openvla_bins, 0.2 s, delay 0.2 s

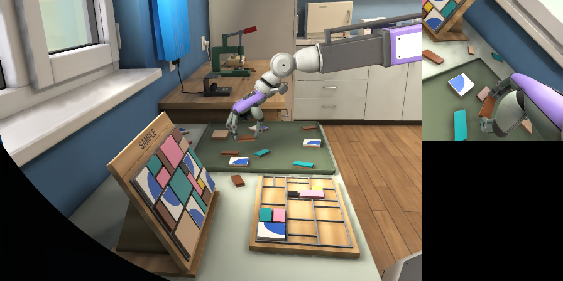R 102 -16 1126, 4 94 33, -100 5 -1, 47, tips 14 15 122, 24 77 123, 6 77 123, -8 28 65, -17 31 57. Base. Camera 1205, -4 -94 -33

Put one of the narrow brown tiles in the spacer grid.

147 137 92 124 89 115 87 128 128 128 128 128 128 128 128 128 128 128 128 128 128 128 128 128 128
